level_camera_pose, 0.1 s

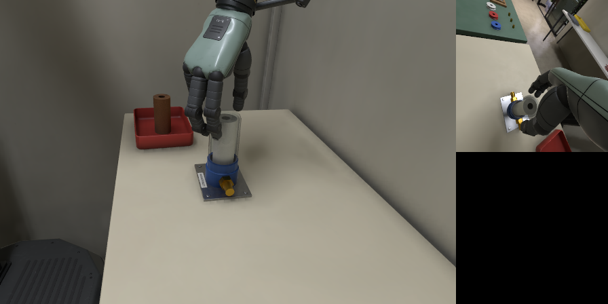R 10 206 496, 12 98 17, -55 21 -81, 71, tips 15 11 148, 32 101 150, 9 102 150, -13 49 74. Camera 346, 3 49 87, 100 -7 0
R503552374512598517445521419071t500500500i500500500m500500500r500500500

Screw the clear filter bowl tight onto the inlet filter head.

R502543374508598519467520408086t503492501i499509500m499511500r500500504
